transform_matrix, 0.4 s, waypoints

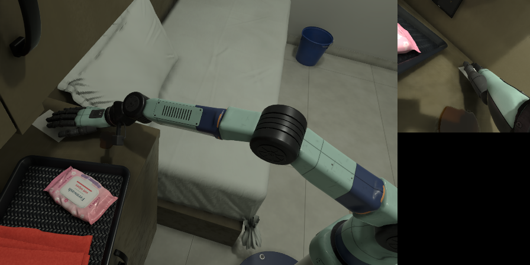R 676 577 843, 20 29 -94, 53 77 35, 30, tips 56 103 74, 27 143 96, 5 153 102, -17 145 97, -40 122 86. Camera 57 626 1591, 50 -40 -77, -50 -86 12
matrix: -0.825 0.530 0.195 0.676 0.565 0.771 0.293 0.577 0.005 0.352 -0.936 0.843; gripper: 0.030; thumb: 0.056 0.103 0.074; index: 0.027 0.143 0.096; middle: 0.005 0.153 0.102; ring: -0.017 0.145 0.097; little: -0.040 0.122 0.086

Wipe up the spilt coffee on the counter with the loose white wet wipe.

matrix: -0.826 0.529 0.195 0.676 0.564 0.772 0.293 0.577 0.005 0.352 -0.936 0.824; gripper: 0.031; thumb: 0.056 0.104 0.074; little: -0.040 0.123 0.084
